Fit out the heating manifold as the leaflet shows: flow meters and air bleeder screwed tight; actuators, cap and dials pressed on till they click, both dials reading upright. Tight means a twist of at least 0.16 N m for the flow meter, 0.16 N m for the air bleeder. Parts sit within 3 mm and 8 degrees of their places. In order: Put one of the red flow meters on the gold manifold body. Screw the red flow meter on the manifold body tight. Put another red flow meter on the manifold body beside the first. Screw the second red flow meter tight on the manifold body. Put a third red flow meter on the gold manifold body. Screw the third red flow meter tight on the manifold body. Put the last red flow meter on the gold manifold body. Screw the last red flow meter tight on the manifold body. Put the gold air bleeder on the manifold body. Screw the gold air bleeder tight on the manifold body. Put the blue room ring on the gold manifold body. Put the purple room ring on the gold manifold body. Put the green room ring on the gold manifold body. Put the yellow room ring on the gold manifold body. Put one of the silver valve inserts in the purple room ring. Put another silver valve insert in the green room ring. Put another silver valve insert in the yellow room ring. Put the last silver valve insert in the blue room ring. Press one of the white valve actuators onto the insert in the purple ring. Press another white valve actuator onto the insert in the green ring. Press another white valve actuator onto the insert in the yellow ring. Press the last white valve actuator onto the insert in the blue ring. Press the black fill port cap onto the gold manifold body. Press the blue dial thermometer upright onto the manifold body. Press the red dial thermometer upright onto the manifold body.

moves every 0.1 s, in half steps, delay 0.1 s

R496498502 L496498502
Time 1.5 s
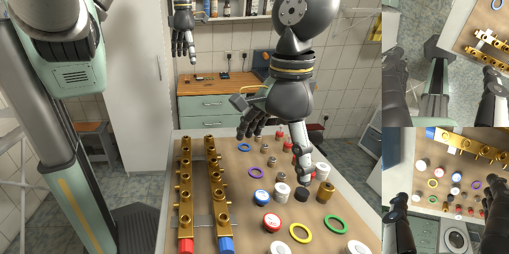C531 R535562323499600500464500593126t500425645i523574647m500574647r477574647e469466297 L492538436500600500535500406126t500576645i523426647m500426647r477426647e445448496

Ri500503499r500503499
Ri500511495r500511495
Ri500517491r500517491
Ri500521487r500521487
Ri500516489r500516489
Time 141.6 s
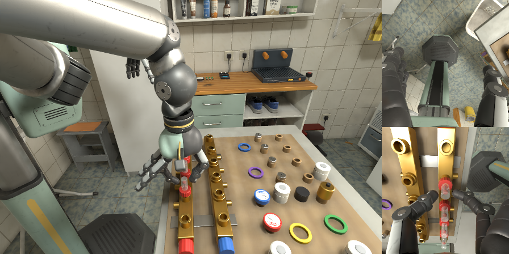C531 R490588333500600500402500478023t500479645i523603629m500520646r477602630e435488292 L443562457500600500571500429126t500576645i523426647m500426647r477426647e377472491

R496498500500390500500e504524485
R498498501500390500500
R497498499500390500500
R496498502499390498500
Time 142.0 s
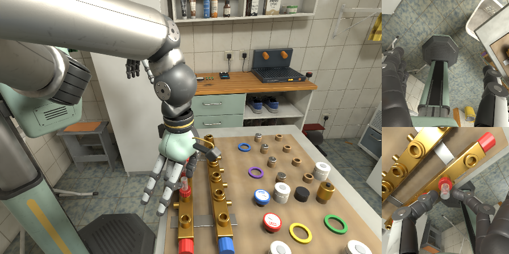C531 R490588333500600500449500414023t500479645i523603629m500520646r477602630e435490290 L443562456500600500571500429126t500576645i523426647m500426647r477426647e377472491

R496498500499392498500e502494504
R496498500500392500500
R497498499500392500500
R497500499500398500500
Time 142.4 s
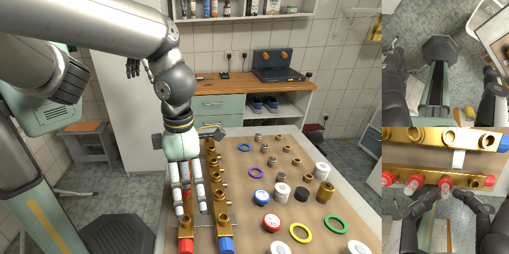C531 R490588333500600500528500404023t500479645i523603629m500520646r477602630e434488292 L443562457500600500571500429126t500576645i523426647m500426647r477426647e377472491

R498498501500436500500
R498498501
R497498499499496498500
hold
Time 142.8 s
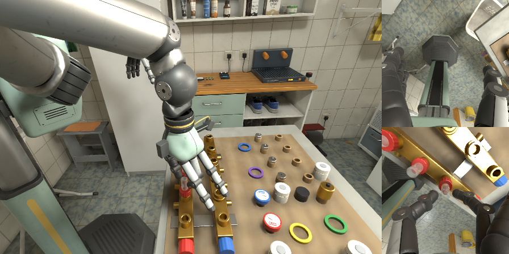C531 R490588333499600500570500429023t500479645i523603629m500520646r477602630e435486293 L443562457500600500571500429126t500576645i523426647m500426647r477426647e377472491

hold
R496498500500502500500t500501500m500499500
Rt500505500m500496500
R498498501500504500500
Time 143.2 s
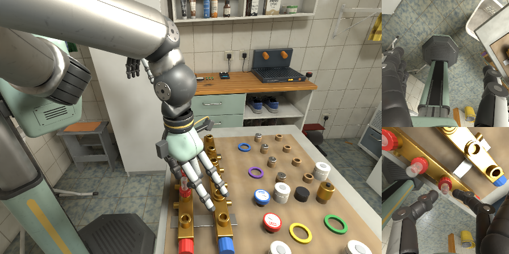C531 R490588332500600500570500429023t500479645i523603629m500520646r477602630e434486293 L443562456500600500571500429126t500576645i523426647m500426647r477426647e377472491

R498498501500506500500t500505500m500496500
R496498500500508500500t500504500m500496500
R496498500500518500500t500502499m500497499
R497498499500554500500t500506497i500497502m500491496r500498502
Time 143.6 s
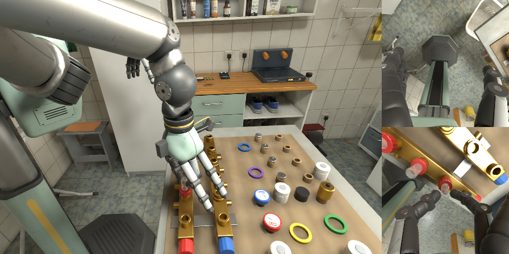C531 R490588333500600500567500426014t500483645i523603629m500515646r477602630e435486293 L443562457500600500571500429126t500576645i523426647m500426647r477426647e377472491

R497498499502590499500t500511495i500494505m500483492r500495504e501516491
R498498501502606499500t500513494i500494505m500480491r500492506
R498498501500608500500t500514495i500494505r500493505
R498498501500608500500i500494505r500494505
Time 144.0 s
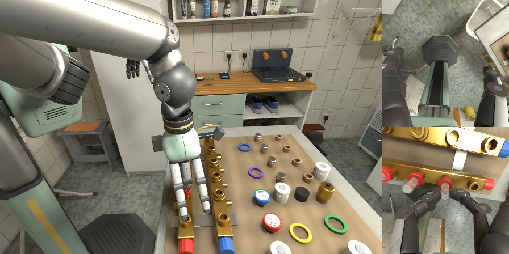C531 R490588332500600500516500401010t500485644i523598633m500513645r477597634e434488291 L443562456500600500571500429126t500576645i523426647m500426647r477426647e377472491

R498496501500610500500t500514494i500493505m500482492r500493504
R497496499500610500500i500493505r500493504
R497498499500608500500r500494504
R497498499500608500500i500495503r500493504e503514492
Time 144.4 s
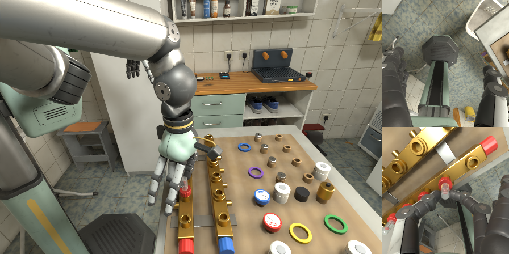C531 R490588333500600500439500421010t500485644i523590639m500513645r477588640e435490290 L443562457500600500571500429126t500576645i523426647m500426647r477426647e377472491

R497496499500608500500
R497496499500610500500
R497498499500608500500i500497501r500496502
R497496497500610500500
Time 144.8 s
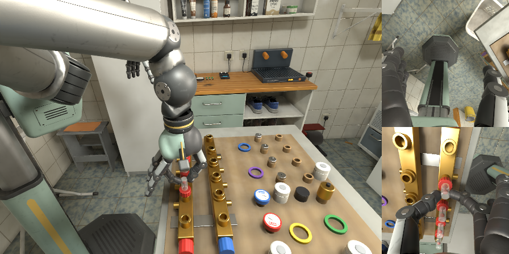C531 R490588333500600500400500491010t500485644i523586642m500513645r477582643e435492289 L443562456500600500571500429126t500576645i523426647m500426647r477426647e377472491

R497496497500610500500i500497502r500497501
R497498497500610500500i500496502e504514494
R495496498500608500500
R495496498500610500500i500499500r500499500
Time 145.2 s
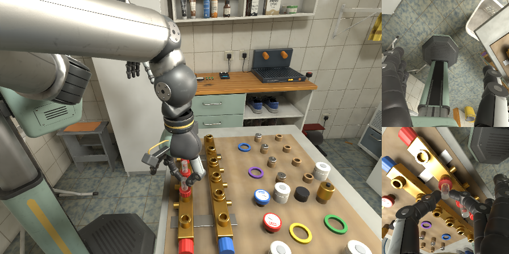C531 R490588333500600500425500566010t500485644i523582644m500513645r477578645e435494288 L443562457500600500571500429126t500576645i523426647m500426647r477426647e377472491

R495496498500610500500i500499500e500482511
R496496500500610500500i500498501
R496496500500608500500
R496496500500610500500
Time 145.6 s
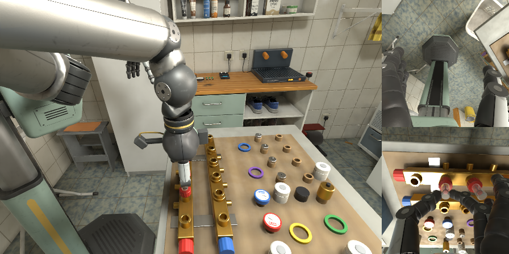C531 R490588333500600500498500600010t500485644i523579645m500513646r477577645e435493289 L443562456500600500571500429126t500576645i523426647m500426647r477426647e377472491

R496496500500608500500
R496496500502608499500
R496496500502610499500
R496496500500610500500
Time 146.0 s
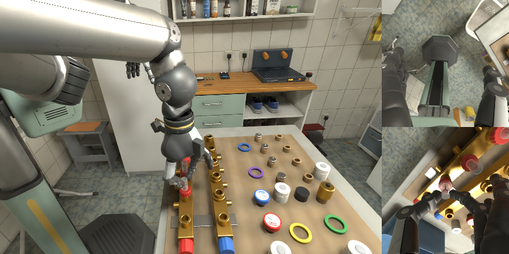C531 R490588332500600500579500562010t500485644i523578645m500513646r477577645e435495288 L443562456500600500571500429126t500576645i523426647m500426647r477426647e377472491

R496496500500610500500e501484508
R496496502500610500500
R496496502500600500500
R498496501502562499500
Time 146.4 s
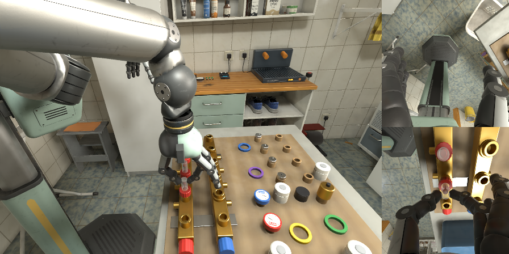C531 R490588332500600500600500494010t500485644i523578645m500513646r477577645e435493289 L443562456500600500571500429126t500576645i523426647m500426647r477426647e377472491

R498496501502524499500
R496496502500504500500
hold
Rt500510496m500485494
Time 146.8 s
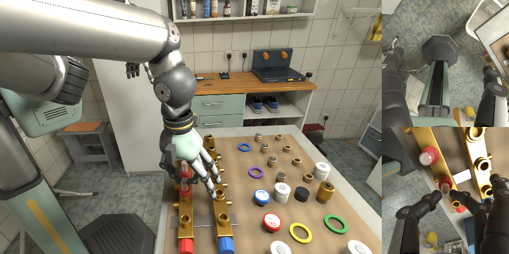C531 R490588332500600500594500467010t500485644i523578645m500513646r477577645e435494288 L443562456500600500571500429126t500576645i523426647m500426647r477426647e377472491

Rt500503499m500495498
R497496499500498500500t500499500m500501500
R498496501500496500500
R498496501500494500500t500499500
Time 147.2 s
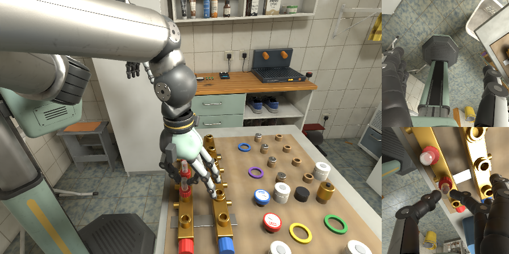C531 R490588332500600500595500468013t500484645i523578645m500515646r477577645e435494288 L443562456500600500571500429126t500576645i523426647m500426647r477426647e377472491

R497498499500492500500m500501500
R497498499500482500500t500497500i500502499m500503500r500502499
R496498500500448500500t500492500i500509495m500507500r500510495
R496498500499416498500t500487500i500514492m500510501r500514493
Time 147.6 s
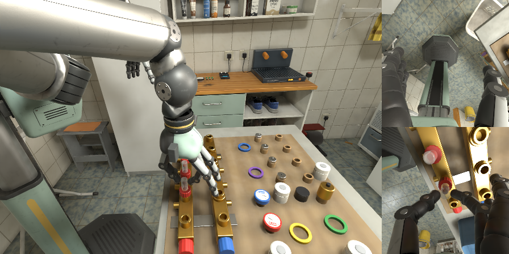C531 R490588333500600500598500480017t500482645i523579645m500517646r477578644e435494288 L443562457500600500571500429126t500576645i523426647m500426647r477426647e377472491

R496498500499400498500t500490500i500514492r500517490
R497498499500396500500t500494500i500513491m500506500r500515490
R498498501500396500500t500498500i500511491m500503500r500511492
R498498501500396500500i500508493
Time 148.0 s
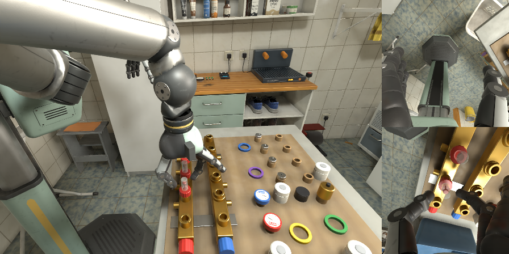C531 R490588333500600500585500552036t500472645i523595635m500526647r477598633e435491289 L443562457500600500571500429126t500576645i523426647m500426647r477426647e377472491

R496498500500396500500i500506496r500503497
R496498500500396500500
R497498499499398498500r500501499
R497498499499396498500r500504496
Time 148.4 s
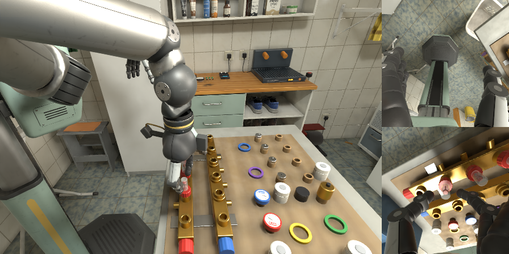C531 R490588333500600500524500597037t500471645i523602629m500527647r477599632e435489291 L443562456500600500571500429126t500576645i523426647m500426647r477426647e377472491

R496498502500396500500r500504496
R496498502500396500500e506516493
R497498499500398500500r500504496e505522487
R497498499499396498500r500504496
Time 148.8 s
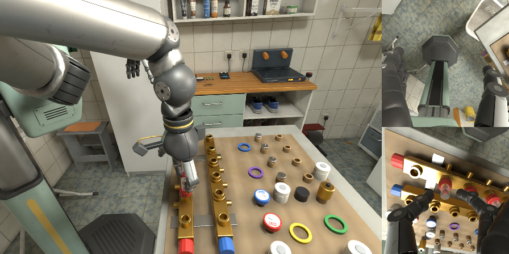C531 R490588333500600500449500586037t500471645i523602629m500527647r477600632e434489291 L443562457500600500571500429126t500576645i523426647m500426647r477426647e377472491

R497498499499398498500
R496498502499396498500
R498498501500396500500
R498500501500396500500
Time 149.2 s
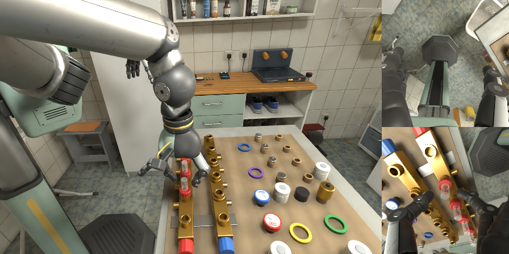C531 R490588333500600500403500525037t500471645i523602629m500527647r477600632e434488291 L443562456500600500571500429126t500576645i523426647m500426647r477426647e377472491

R497508499499396498500e508500503
R496520500499396498500e512504502
R496524500500396500500e514504503
R497524499500396500500
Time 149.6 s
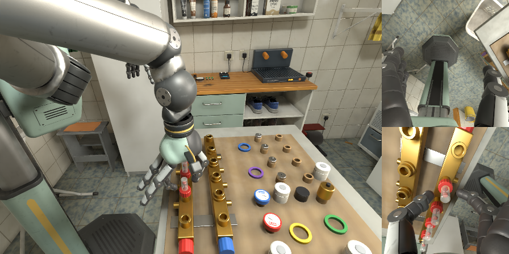C531 R490591333500600500414500450037t500471645i523602629m500527647r477600632e435488292 L443562456500600500571500429126t500576645i523426647m500426647r477426647e377472491

R498524501499396498500
R496522500499406498500
R496514500499440498500
R497504499500478500500
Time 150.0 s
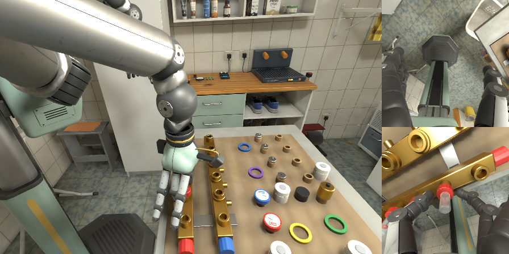C531 R490597332500600500468500405037t500471645i523602629m500527647r477600632e438488293 L443562457500600500571500429126t500576645i523426647m500426647r477426647e377472491

hold
hold
Rt500502500m500498500r500503497
R496496502499502498500t500505500m500495500
R498496501499504498500t500505500
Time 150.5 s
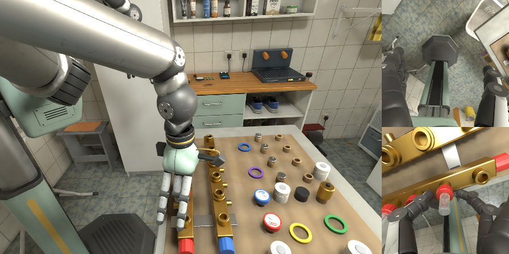C531 R490597332500600500472500404036t500472645i523602629m500526647r477600632e439488293 L443562456500600500571500429126t500576645i523426647m500426647r477426647e377472491

R498498501500506500500t500505500m500495500
R498500501500508500500t500505500m500495500
R498498501500518500500t500505500m500495500
R496498500500554500500t500504499m500493498r500503497
